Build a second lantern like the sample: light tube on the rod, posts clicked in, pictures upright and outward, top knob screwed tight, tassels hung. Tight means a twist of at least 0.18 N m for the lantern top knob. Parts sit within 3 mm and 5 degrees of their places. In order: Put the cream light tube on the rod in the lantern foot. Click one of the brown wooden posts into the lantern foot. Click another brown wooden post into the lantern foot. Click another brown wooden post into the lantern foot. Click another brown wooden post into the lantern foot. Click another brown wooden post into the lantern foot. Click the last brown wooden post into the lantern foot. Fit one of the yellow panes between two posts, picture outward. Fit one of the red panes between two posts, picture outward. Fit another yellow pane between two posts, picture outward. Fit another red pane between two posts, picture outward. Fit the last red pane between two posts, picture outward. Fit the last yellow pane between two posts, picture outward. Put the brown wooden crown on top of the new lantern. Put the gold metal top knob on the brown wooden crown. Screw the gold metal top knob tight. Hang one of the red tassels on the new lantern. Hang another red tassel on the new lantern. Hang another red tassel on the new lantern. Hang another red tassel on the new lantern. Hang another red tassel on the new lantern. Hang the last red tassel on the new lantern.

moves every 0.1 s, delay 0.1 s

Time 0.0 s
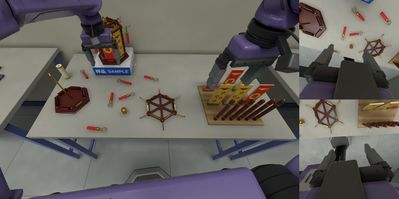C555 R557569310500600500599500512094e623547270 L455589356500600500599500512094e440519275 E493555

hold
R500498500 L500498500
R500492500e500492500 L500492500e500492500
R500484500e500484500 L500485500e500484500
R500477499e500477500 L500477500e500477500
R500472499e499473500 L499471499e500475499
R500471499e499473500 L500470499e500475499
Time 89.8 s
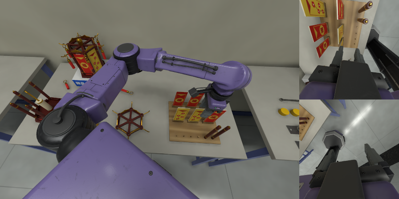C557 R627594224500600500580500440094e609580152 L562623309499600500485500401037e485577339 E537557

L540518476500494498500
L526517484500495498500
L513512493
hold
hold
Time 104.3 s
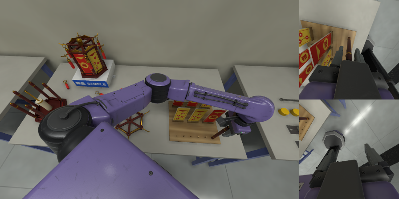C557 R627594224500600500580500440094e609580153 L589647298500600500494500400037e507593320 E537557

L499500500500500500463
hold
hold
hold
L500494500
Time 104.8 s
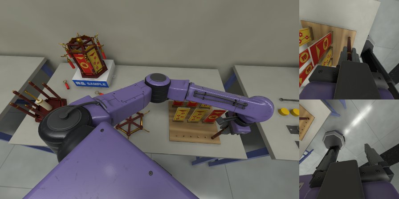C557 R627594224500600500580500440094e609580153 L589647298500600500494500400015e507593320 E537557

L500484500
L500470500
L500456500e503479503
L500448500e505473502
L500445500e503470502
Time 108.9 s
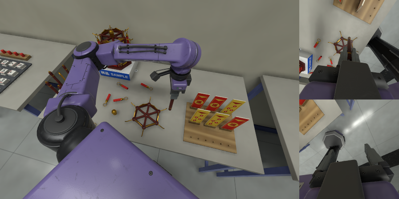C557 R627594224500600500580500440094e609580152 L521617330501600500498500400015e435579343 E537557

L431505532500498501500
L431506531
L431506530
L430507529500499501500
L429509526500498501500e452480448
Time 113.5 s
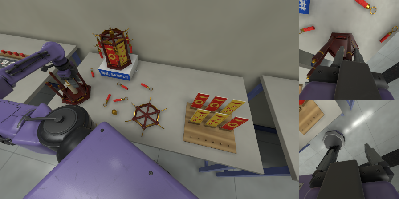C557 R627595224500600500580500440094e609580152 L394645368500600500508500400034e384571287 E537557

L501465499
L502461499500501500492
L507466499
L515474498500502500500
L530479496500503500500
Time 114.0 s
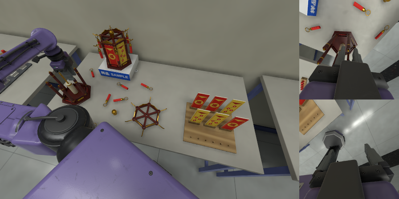C557 R627595224500600500580500440094e609580152 L395629367500600500507500400026e383568285 E537557

L543479493500504500500
L556482490499504500500
L565486487499504500500
L570493486500504500500
L570498485500504500500
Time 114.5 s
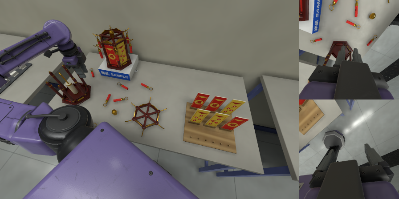C557 R627595224500600500580500440094e609580152 L419621363499600500501500400026e384565286 E537557

L570501484500504499500
L570502483499503499500
L570504483499503499500
L570504483499503499500
L571504483500503499500
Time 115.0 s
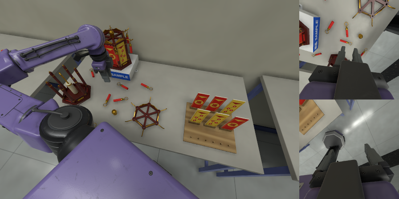C557 R627595224500600500580500440094e609580152 L451622356499600500495500400026e388565299 E537557

L570504482500503499500
L570505481500503499500
L569505481500503500500
L569505481500503500500
L569505480500504499500
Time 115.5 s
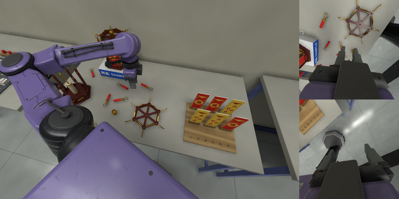C557 R627595224500600500580500440094e609580152 L484624347499600500490500400026e402574323 E537557

L569505480500503499500e560524539
L569505479500503499500
L569506478500503499500
L568506478500503499500
L568506479500503499500e569509514
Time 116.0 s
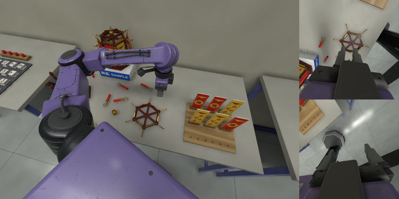C557 R627595224500600500580500440094e609580152 L520627336499600500485500401026e438585343 E537557

L568507478500503499500e571510507
L568508478500503499500e571510500
L567507477501503499500e568507494
L564507478500503499500e565506488
L559507479500503499500e560505484
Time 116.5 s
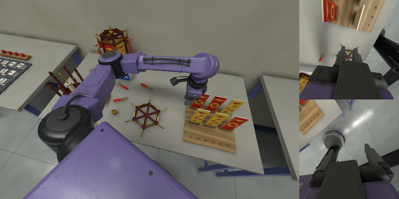C557 R627595224500600500580500440094e609580152 L549630327499600500480500402026e465587344 E537557

L548507483e547504484
L537506487501502499500e534503486
L521503494e519502491
hold
hold
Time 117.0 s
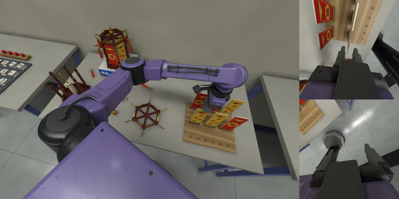C557 R627595224500600500580500440094e609580153 L567632320499600500477500403026e486589337 E537557

L499500501
hold
L500501500
L500508501
L500517501499500500500
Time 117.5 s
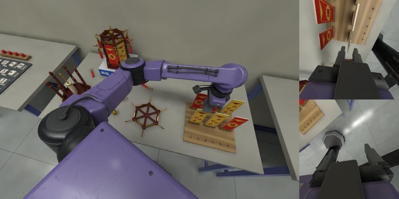C557 R627595224500600500580500440094e609580152 L567632320500600500477500403026e486589337 E537557

L499524500
L499527500e496517497
L499525500e497518496
L500521500
L500512500
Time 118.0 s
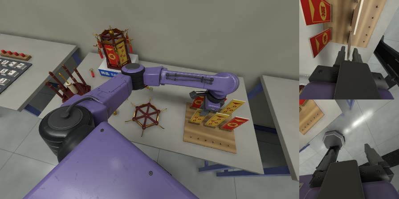C557 R627595224500600500580500440094e609580152 L567644320500600500477499403026e485596335 E537557

L500505500500500499474
hold
hold
hold
L500497500
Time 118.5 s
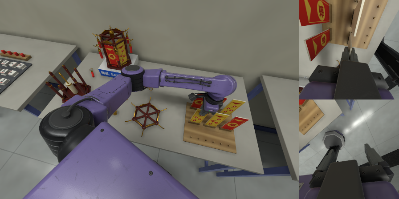C557 R627595224500600500580500440094e609580152 L567645320500600499477500403008e484597335 E537557

L500488500
L498478500
L492474502500501500500e496487506
L484475504500502500500e487489509
L472475509500504501500e476487513
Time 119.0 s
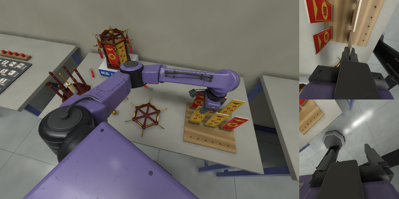C557 R627595224500600500580500440094e609580152 L565638321501600500476500403008e484593337 E537557

L460472513500505501500e464486516
L448469516500506501500e453483517
L440467517500507501500e445482515
L436467517500508501500e440481511
L435468517499509501500e436480506
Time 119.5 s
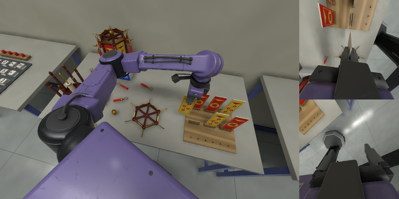C557 R627595224500600500580500440094e609580152 L544624327501600500467500405008e466587344 E537557

L434471517499509501500e434481500
L433473517500509501500e434485493
L432475517500510501500e433486486
L431476517500510501500e435486480
L430478516500510502500
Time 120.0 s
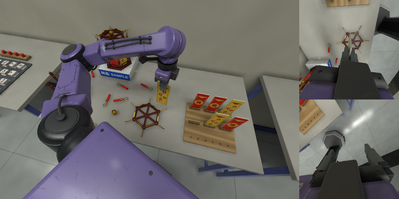C557 R627595224500600500580500440094e609580152 L513611335501600500453501412008e435580343 E537557

L430479516500510501500
L430481517500510501500
L430483517499510501500
L429484516500510501500
L429484516500510501500e455488445
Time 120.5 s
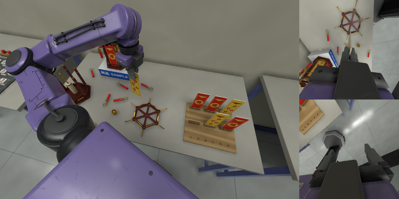C557 R627594224500600500580500440094e609580152 L481601343501600500440500420008e405572326 E537557

L428486516500510501500
L428487516500511501500
L428488515500511501500
L427489516500511501500
L427490516500510501500
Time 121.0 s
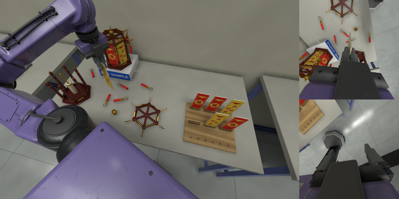C557 R627595224500600500580500440094e609580152 L447595350500600500427500432008e388569301 E537557

L427491516500510501500
L427492515500511501500e493498472
L427493515500511501500e495493476
L427494515500511501500e497488480
L426494515500511501500e499488488
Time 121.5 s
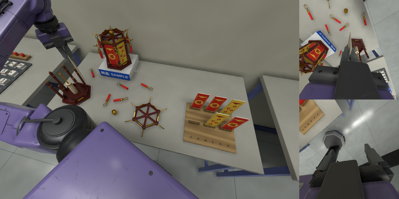C557 R627595224500600500580500440094e609580152 L410591357500600500415500447008e383568285 E537557

L426495515500511501500e500491494
L426495515501511500500e501493502
L426496515501511500500e502495510
L426497515501511501500e504493515
L427501514500511502500e505495523
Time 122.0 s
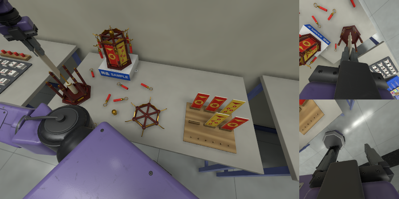C557 R627595224500600500580500440094e609580152 L379589364501600500408501461008e384565285 E537557

L430506514500511502500e508500527
L439518511500510501500
L450532508501508501500
L465548505501506501500
L479560503500504501500
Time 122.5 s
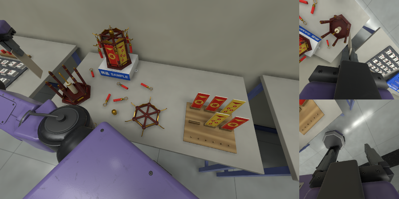C557 R627594224500600500580500440094e609580152 L351596369501600500403501475008e387567297 E537557

L492568500
L500570498500501501500
L505565497e496521485
L507556498
L512540500
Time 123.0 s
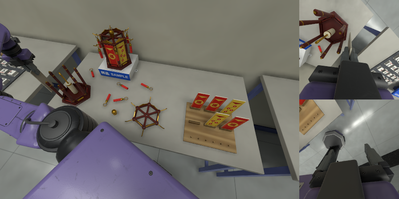C557 R627594224500600500580500440094e609580152 L349628369500600500402500478008e385577294 E537557

L516525502
L513511502
hold
hold
hold
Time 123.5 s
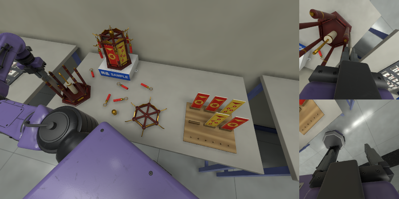C557 R627595224500600500580500440094e609580152 L354637369500600500402500478008e385580291 E537557

hold
L506500502
L511501503
L511502503
L507502501
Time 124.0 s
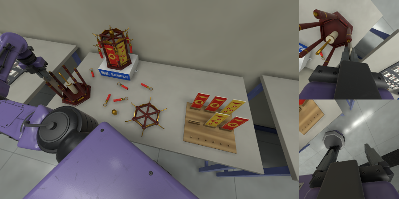C557 R627594224500600500580500440094e609580152 L356637370500600500402500478008e385580291 E537557

L503503501500500499500
L501504500
L500505500
L500506500
L500507500
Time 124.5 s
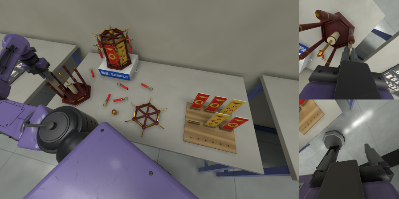C557 R627594224500600500580500440094e609580152 L357639370501600500402501478008e385580291 E537557

L500509500
L500510500
L500509500
L500506500
hold
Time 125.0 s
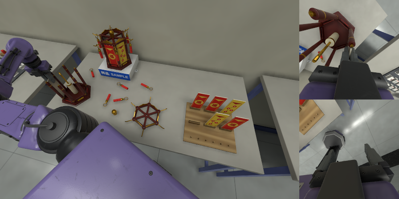C557 R627594224500600500580500440094e609580152 L357643370501600500402500478008e385581292 E537557

hold
hold
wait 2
L501500500500500500510
L501500500500500500505
hold
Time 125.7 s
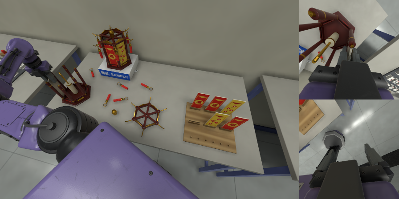C557 R627595224500600500580500440094e609580152 L357643370501600500402500478017e385581292 E537557

L500500500
L500500500500499500500
L500497500500495500500
L500494500500490500500
L500489500500491500500
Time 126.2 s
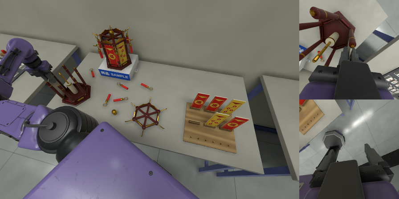C557 R627594224500600500580500440094e609580152 L357643370501600500403500474013e385581291 E537557

L500486500500494500500
L500484500
L500483500
L501481500
L502478500500499500513
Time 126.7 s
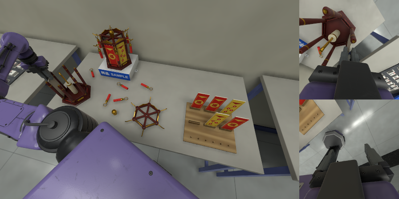C557 R627594224500600500580500440094e609580152 L357636370501600500405500467013e385579291 E537557

L509475499500497500500
L518472498500495500500e498495494
L535471497500492500500
L549472496500489500500
L562478494499488500500
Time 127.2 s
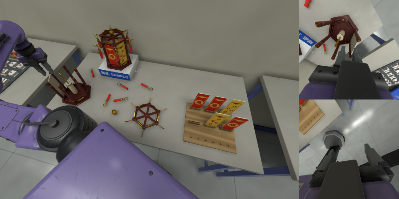C557 R627595224500600500580500440094e609580152 L366624370500600500408500460026e384577288 E537557

L569485493499488500500
L574494493499489499500
L575500492500490499500
L575504492500491499500
L575505492500491499500
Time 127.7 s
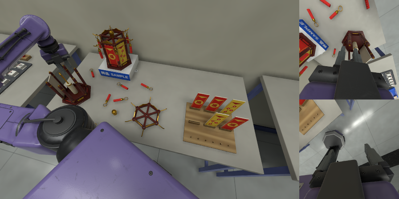C557 R627595224500600500580500440094e609580152 L399619366499600500417500444026e383571284 E537557

L576506492499491499500
L576505492499490499500
L576505492499491499500
L576506492500491499500
L575506491500491499500
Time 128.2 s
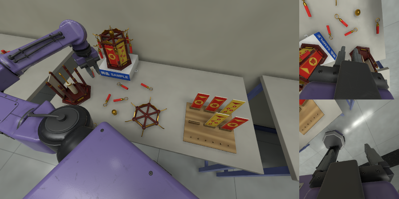C557 R627595224500600500580500440094e609580152 L434621363499600500426499432026e385567293 E537557

L575505491500491499500
L574505491500491499500
L574506491500491499500
L574506491500491499500
L575505491500490499500
